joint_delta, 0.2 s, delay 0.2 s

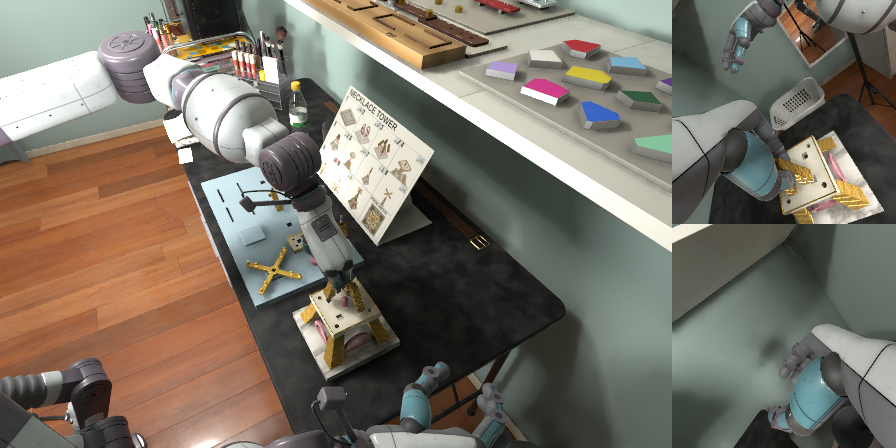R joints 39 20 46 121 33 -65 66, 649 -641 996, 90 31 -31, 32 -95 0, 45, tips 21 26 153, 30 91 154, 6 91 154. L joints 127 3 -99 86 96 -47 -17, 665 -333 918, 17 3 -99, 9 99 5, 1, tips 22 -43 153, 25 -72 155, 9 -56 78. Torso joints 363. Base. Camera 372 -719 1540, 44 57 -70, 78 -63 -2

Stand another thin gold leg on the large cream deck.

R500500500500500500500499t500500500i500500500m500500500 L494502501498501503497499t503482494i502517494m500500500 B500500500
